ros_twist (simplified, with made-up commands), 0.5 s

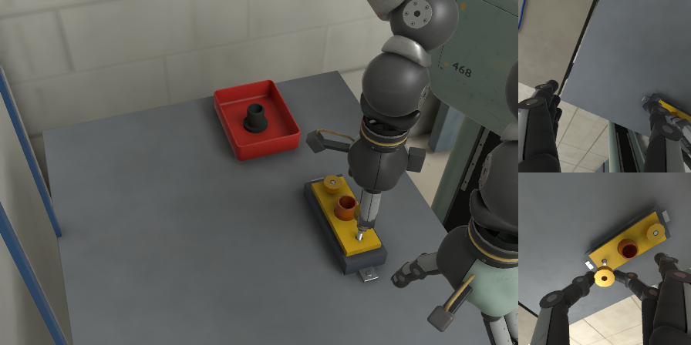R 423 -2 106, 1 0 -100, -81 -59 -1, 22, tips 0 -21 144, 23 78 145, 0 19 146, -23 88 140. L 523 200 183, 0 0 -100, 0 -100 0, 126, tips 0 76 145, 23 -74 147, 0 -74 147, -23 -74 147. Base. Camera 915 284 785, -47 -48 -74, -73 68 2

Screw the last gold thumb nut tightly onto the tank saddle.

right_twist: {linear: {x: -0.001, y: 0.002, z: -0.061}, angular: {x: 0.00, y: 0.00, z: 0.00}}
right_gripper: {position: 0.007}
right_thumb: {thumb_x: 0.000, thumb_y: 0.000, thumb_z: 0.000}
right_index: {index_x: 0.000, index_y: 0.000, index_z: 0.000}
right_middle: {middle_x: 0.000, middle_y: 0.000, middle_z: 0.000}
right_ring: {ring_x: 0.000, ring_y: 0.000, ring_z: 0.000}
left_twist: {linear: {x: 0.000, y: 0.000, z: 0.000}, angular: {x: 0.00, y: 0.00, z: 0.00}}
left_gripper: {position: 0.126}
left_thumb: {thumb_x: 0.000, thumb_y: 0.000, thumb_z: 0.000}
left_index: {index_x: 0.000, index_y: 0.000, index_z: 0.000}
left_middle: {middle_x: 0.000, middle_y: 0.000, middle_z: 0.000}
left_ring: {ring_x: 0.000, ring_y: 0.000, ring_z: 0.000}
cmd_vel: {linear: {x: 0.000, y: 0.000}, angular: {z: 0.000}}
